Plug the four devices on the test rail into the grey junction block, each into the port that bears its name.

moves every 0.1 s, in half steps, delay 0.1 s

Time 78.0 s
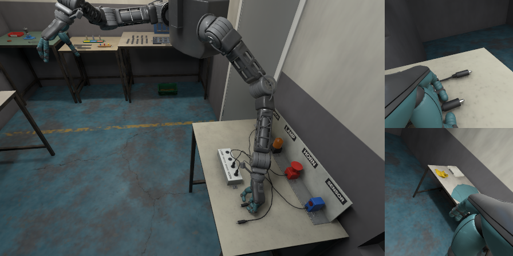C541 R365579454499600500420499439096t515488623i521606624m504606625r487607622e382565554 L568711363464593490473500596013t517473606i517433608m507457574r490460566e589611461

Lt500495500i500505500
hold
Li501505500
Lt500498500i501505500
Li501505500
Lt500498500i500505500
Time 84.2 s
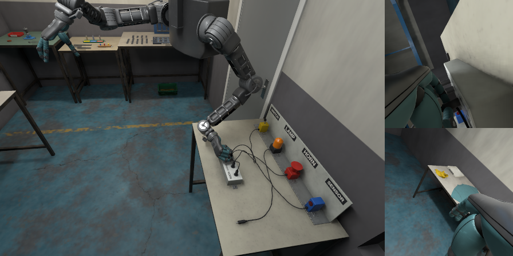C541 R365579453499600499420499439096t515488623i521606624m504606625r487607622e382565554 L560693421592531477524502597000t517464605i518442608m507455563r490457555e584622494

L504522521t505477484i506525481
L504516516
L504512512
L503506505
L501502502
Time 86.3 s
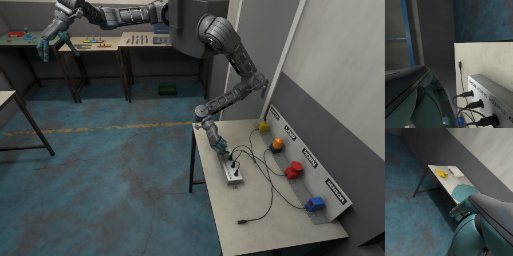C541 R365579454499600500420499439096t515488623i521606624m504606625r487607622e382565554 L549674414578560484516505599013t517473606i517433608m506457574r490460566e587619495

L511488413500494538500e501500477
L513494412500494538500e500500475
L513496412500494538500e499502471
L513496412501492540500e495504469
L513496412501492540500e493504465
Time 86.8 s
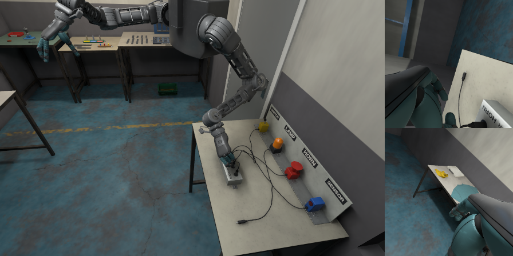C541 R365579454499600500420499439096t515488623i521606624m504606625r487607622e382565554 L551673392555583489507508599013t517473606i517433608m506457574r490460566e587620488

L515496411500492538500
L515500411500494538500
L518506414500494538500
L521512415500494538500
L523520418502492539500
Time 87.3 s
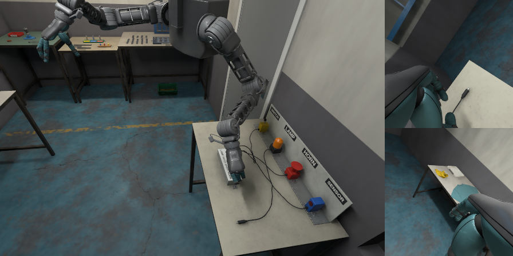C541 R365579454499600500420499439096t515488623i521606624m504606625r487607622e382565554 L554675370525597492498508600013t517473606i517433608m506457574r490460566e585621478

L524528420501492540500
L527538425500492538500
L530546432500494538500
L533556442500494538500
L534564448500492538500
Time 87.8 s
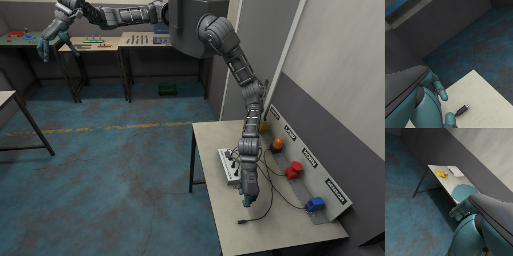C541 R365579454499600500420499439096t515488623i521606624m504606625r487607622e382565554 L559685352492599494490505599013t517473606i517433608m506457574r490460566e581620465

L535572459500492538500
L534572466501492536500
L536568474500492530500
L529558483499494521500
L517538493
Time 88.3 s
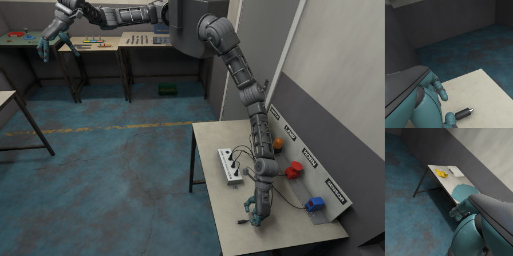C541 R365579454499600500420499439096t515488623i521606624m504606625r487607622e382565554 L566702344465593494483500599013t517473606i517433608m506457574r490460566e574618451

hold
L502504499500500500500
hold
L500500500
hold
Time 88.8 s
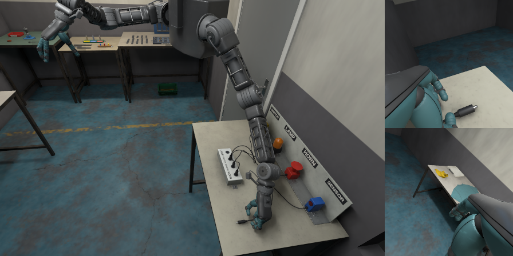C541 R365579454499600500420499439096t515488623i521606624m504606625r487607622e382565554 L567704344463593493483500598013t517473606i517433608m506457574r490460566e572619450

hold
L489510501
L480518501
L474524502
L476524501
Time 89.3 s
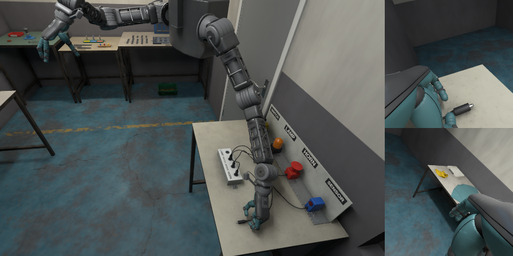C541 R365579454499600500420499439096t515488623i521606624m504606625r487607622e382565554 L563707344463593494483500599013t517473606i517433608m506457574r490460566e570620449

L484524499
L488524499
L496516500
hold
hold
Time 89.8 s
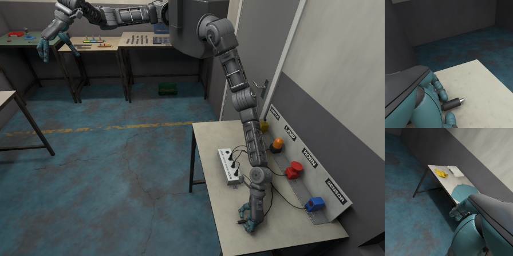C541 R365579454499600500420499439096t515488623i521606624m504606625r487607622e382565554 L561711344463593494483500599013t517473606i517433608m506457574r490460566e566621447

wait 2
Lt500496500i500505500
hold
Lt501496500i501505500
Li501505500
Lt500498500i500505500
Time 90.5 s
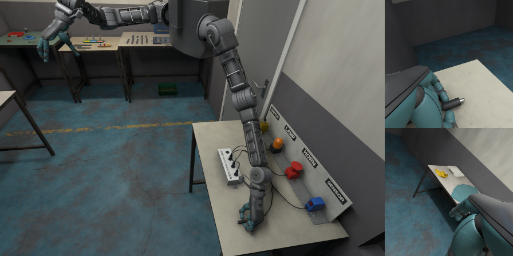C541 R365579454499600500420499439096t515488623i521606624m504606625r487607622e382565554 L561711344464593494483500599006t518469606i518438608m506457574r490460566e566621447

Lt500498500i500505500
Lt500497500i500503500
Lt500496498i501505497
Lt501486492i503514491m500500497r500500498
Lt503478485i505522483r500500497
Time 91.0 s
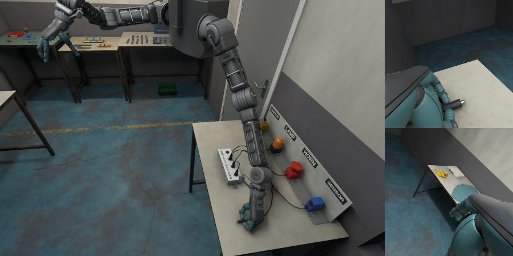C541 R365579454499600500420499439096t515488623i521606624m504606625r487607622e382565554 L561711344464593494483500599002t518466606i518442608m506457574r490460566e566621447

L500488500t503476484i505522483m500500497r500500497
L503466501499500498500t504475483i506524482m500500497r500500497
L508436503499502489500m500500497r500500497
L511410503500506478500m500500497r500500497
L507392510501508468500t503476483m500500497r500500497
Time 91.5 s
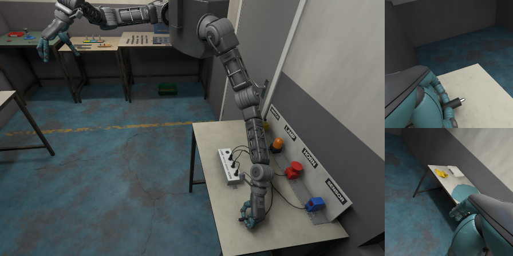C541 R365579454499600500420499439096t515488623i521606624m504606625r487607622e382565554 L562703344468595493484501599000t518464606i518443608m506456568r490460561e576618453

L506386520501508463500
L502394539499508460500m500500497r500499497
L498404557499508460500
L490420577499508460500
L484440594499508460500i506525481m500499498r500499499
